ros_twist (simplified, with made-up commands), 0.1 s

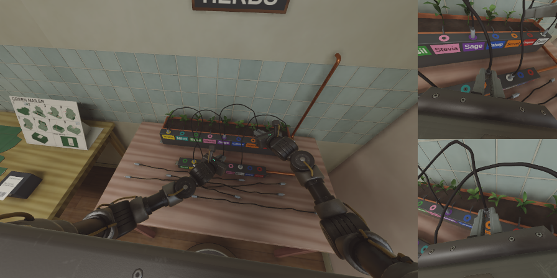R 697 -169 179, 80 34 -49, 44 -89 9, 11. L 561 -2 118, 75 -36 -55, -43 -90 0, 11. Base. Camera 126 9 802, 62 8 -78, 12 -99 0

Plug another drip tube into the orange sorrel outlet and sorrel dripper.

right_twist: {linear: {x: 0.005, y: 0.001, z: -0.046}, angular: {x: 0.23, y: 0.06, z: 0.15}}
right_gripper: {position: 0.000}
left_twist: {linear: {x: 0.001, y: 0.004, z: -0.055}, angular: {x: -0.16, y: -0.22, z: -0.23}}
left_gripper: {position: 0.000}
cmd_vel: {linear: {x: 0.000, y: 0.000}, angular: {z: 0.00}}
